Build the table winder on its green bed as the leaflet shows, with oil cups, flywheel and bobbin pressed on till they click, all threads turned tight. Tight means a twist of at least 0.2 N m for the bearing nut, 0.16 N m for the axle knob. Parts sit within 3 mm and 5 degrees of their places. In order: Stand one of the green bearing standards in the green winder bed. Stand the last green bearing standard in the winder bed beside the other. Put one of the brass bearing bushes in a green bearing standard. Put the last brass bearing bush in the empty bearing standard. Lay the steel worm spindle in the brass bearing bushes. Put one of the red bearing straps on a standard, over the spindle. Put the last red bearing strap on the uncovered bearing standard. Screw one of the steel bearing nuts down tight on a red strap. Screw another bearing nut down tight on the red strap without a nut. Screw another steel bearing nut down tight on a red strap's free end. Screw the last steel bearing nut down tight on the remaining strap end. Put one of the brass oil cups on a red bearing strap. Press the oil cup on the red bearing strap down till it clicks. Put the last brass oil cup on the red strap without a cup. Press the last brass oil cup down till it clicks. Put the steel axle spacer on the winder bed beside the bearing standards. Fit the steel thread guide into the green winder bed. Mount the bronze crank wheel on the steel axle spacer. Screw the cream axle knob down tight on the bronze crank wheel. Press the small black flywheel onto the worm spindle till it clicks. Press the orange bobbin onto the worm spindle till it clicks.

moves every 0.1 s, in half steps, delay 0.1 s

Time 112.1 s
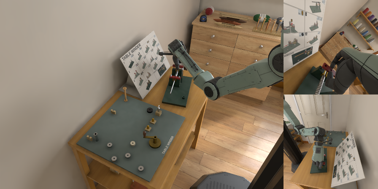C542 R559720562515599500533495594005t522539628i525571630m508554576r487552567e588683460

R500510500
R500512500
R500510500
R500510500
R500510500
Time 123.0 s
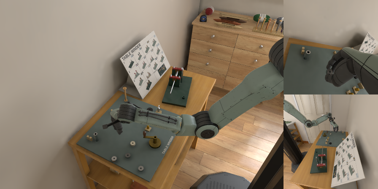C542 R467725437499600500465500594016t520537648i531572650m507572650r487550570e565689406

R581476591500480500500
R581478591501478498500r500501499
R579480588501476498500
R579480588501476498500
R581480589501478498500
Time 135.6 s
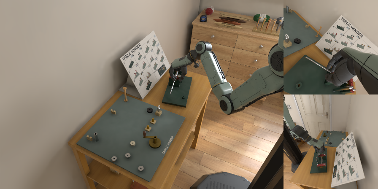C542 R554718527500600501407500538015t521540649i530574650m508573650r487549579e608697446

R537500560t499499500
R533502577t499499500
R534504580m498491497
R509500558i499494499m499492497
R479498525i499492499m500499500
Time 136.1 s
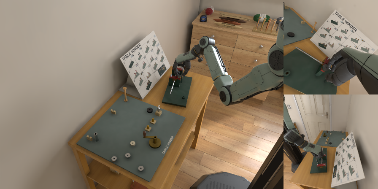C542 R561718543500600499407500537017t520539649i531577650m508574650r487549579e609691457

R463498477i500498500
R461500439
R465500424i500501500
R470502419t509502500
R493502434t515510500
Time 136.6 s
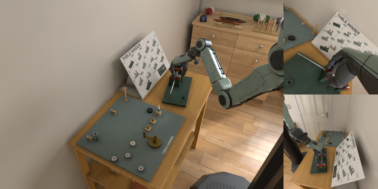C542 R552718531500600500407500538020t516534649i531573650m508573650r487549580e607695449

R524500473t506506499
R537500523t502501500
R537502562t500499500
R534502578
R536502580m498491497
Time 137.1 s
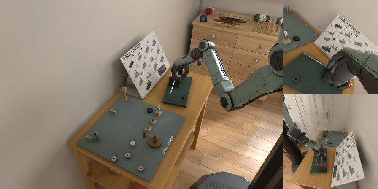C542 R558718536500600500407500537021t520539648i532579651m509579652r487549580e609693453

R509500558m499493497
R479500525i498491498m500499500
R462500479i500498499
R465498445
R489500456i500501500
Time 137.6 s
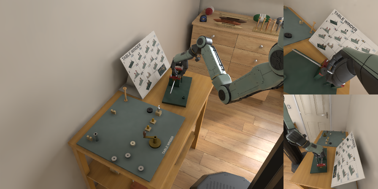C542 R556718541500600500407501538017t517537649i531573649m508573650r487549580e607690458

R510502480t507505500
R510502492t510508500
hold
Rt503505499i500499500
Rt502506499
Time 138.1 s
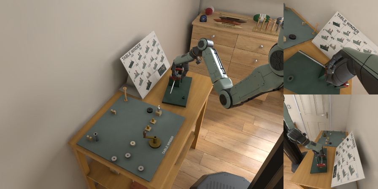C542 R557718536500600500407500538019t520536649i531574650m508574650r487549580e608693453

Rt501511497i500497499m500496498
Rt502524492i498490497m499489495r500500497
R499500502t504536485i497483494m499483492
Rt505540482i497482493m499481491r500500496
Rr500500497
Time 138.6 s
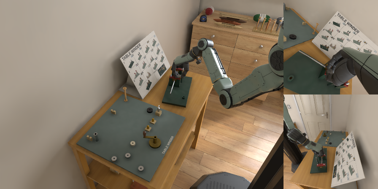C542 R557718536500600500407500538014t520539649i531573649m508572649r487549576e608693453

R502498499i497482493r500500497
R505498495499504502500r500500497
R504498495499516502500r500501497
R504498495500530500500r500501497
R504498495501536498500
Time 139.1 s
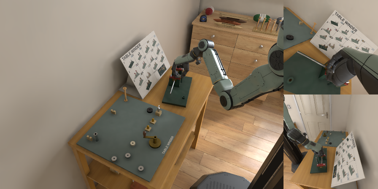C542 R557718536499600500411499545014t518540648i531573649m509573650r487550572e609694451

R501498496501538498500m498479490r500501497
R501498496500538500500
R503498497500536500500t510537484r500501498
R502498499500538500500
R501498498501538498500t512536484r500501499
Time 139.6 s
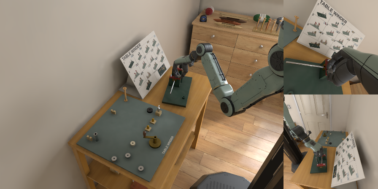C542 R557718536499600500431499573013t515541648i531572649m507575650r487551568e608697444

R501498498501538498500
R501498498500538500500
R501498498500538500500
R499498496501538498500t513537484i496482493
R499498496501538498500
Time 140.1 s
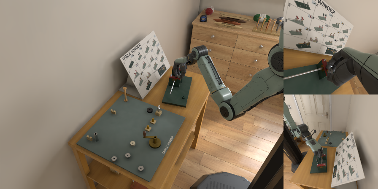C542 R557718536499600500460499592013t514541648i531572649m507575650r487552567e606699439

R501498496498536499500t515537484m499477489
R501498496498524499500
Rt517537483i496481492m500476488
hold
R499498498500502500500t517536484i495478491m503482491
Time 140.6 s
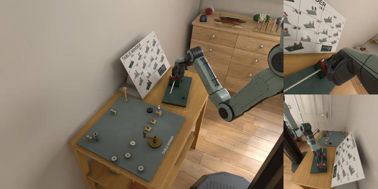C542 R557718535500600500479500598010t517543648i532576650m505567648r487552567e604699438

Rt511527489i496481493m502490495
R492498498t502510497i499493498m500498499
R490498499t498500500i500499500m498502501
R491498502i499500500
Rt499500499i500500499m499502500
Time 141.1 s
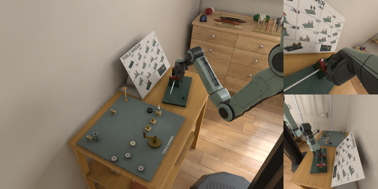C542 R557718536500600500480500598014t515540648i532577650m505569649r487552567e604699439

R495500503i500501499
R495500505500498500500t501499499i500503500m499503500
R497498503500484500500t503494500i500506501m500509501r500499503
R499498502500470500500t505490500i499508500m501514501r500497507
R501498502500466500500t506491501i499505500m503511501r500497508
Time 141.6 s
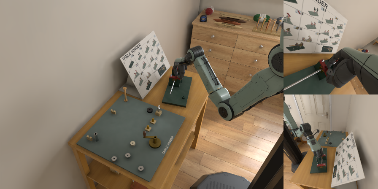C542 R556718536500600500468500595029t517532648i532582650m504579649r487550571e604699440

R499500502500464500500t503496501i499501500m504504501r500498508
R500500500500464500500t500500501i500498500m503499500
R501500498499466502500t499502500i500498500r500500503
R502500501499466502500
R502500501500464500500r500500501
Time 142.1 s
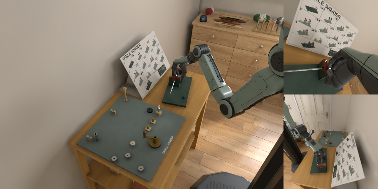C542 R556718536500600500441500581035t519529649i531583650m508583650r487548579e606698442

R500500500500464500500
R498498499500466500500
R500500500498466499500
R500500500498464501500
R500500500499464502500
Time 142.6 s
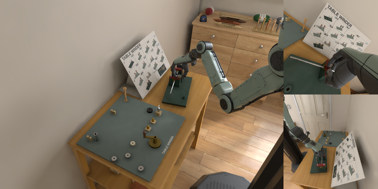C542 R556718536500600500415500553034t519530649i531583650m508583650r487548580e608695449

R500500500500468500500
R500498500500480500500
hold
hold
hold
Rt500503500i500496500m500497500
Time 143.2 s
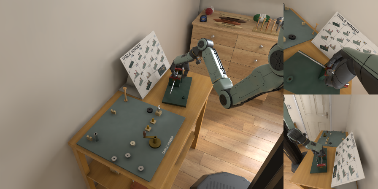C542 R556718536500600500408500538034t519530649i531583650m508583650r487548580e608693453

Rt500505500i500495500m500496500
Ri500495500m500496500
Rt500504500i500495500m500496500
Rt500499500i500495500m500496500
Rt500499500i500495500m500496500
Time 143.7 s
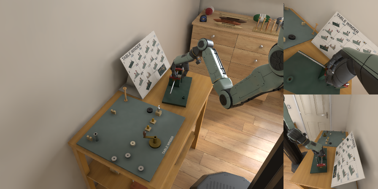C542 R556718536500600500408500538023t519534649i531575650m508576650r487548580e608693453

Ri500495500m500496500
Ri500499500m500496500
Rm500495500
Rm500495500
R502500501t501509498i499495498m500497498
